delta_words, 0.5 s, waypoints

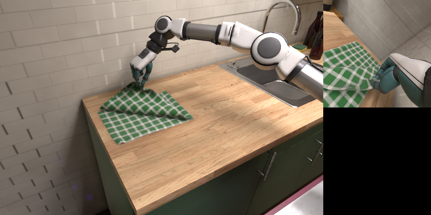R -85 446 816, -11 99 8, -78 -3 -62, 0, tips 16 39 123, 17 56 124, 6 45 63, -10 44 56. Camera 555, 0 57 82, 100 0 0

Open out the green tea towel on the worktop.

R right 51 down 71 away 125 tipaway 4 cw 6 tipleft 4t501512496i502487495m500500500r500500500
